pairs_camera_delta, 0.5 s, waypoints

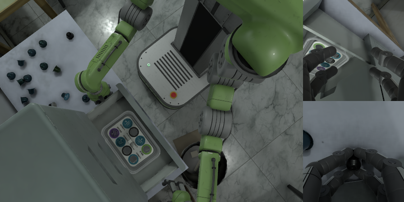R -215 -20 1228, 7 21 97, 89 -46 4, 0, tips 19 -8 147, 18 8 147, -18 7 148, -18 -7 148. L 58 352 1019, -38 -1 92, -24 97 -8, 53, tips 19 34 146, 18 -35 146, -18 -35 146, -18 35 147. Base. Camera 1230, 0 -8 -100

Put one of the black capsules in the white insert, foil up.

R: position x=-12 y=-23 z=-50 rotation rx=-1.3 ry=+6.7 rz=+3.3 grip=-1 thumb thumb_x=+0 thumb_y=+5 thumb_z=-2 index index_x=+0 index_y=-11 index_z=-3 middle middle_x=+0 middle_y=-9 middle_z=-4 ring ring_x=+0 ring_y=+9 ring_z=-4 | L: position x=-11 y=-17 z=-1 rotation rx=+1.6 ry=+0.0 rz=-0.2 grip=+1 thumb thumb_x=+0 thumb_y=+0 thumb_z=+0 index index_x=+0 index_y=+0 index_z=+0 middle middle_x=+0 middle_y=+0 middle_z=+0 ring ring_x=+0 ring_y=+0 ring_z=+0 | base forward=+0 left=+0 turn_left=+0.0
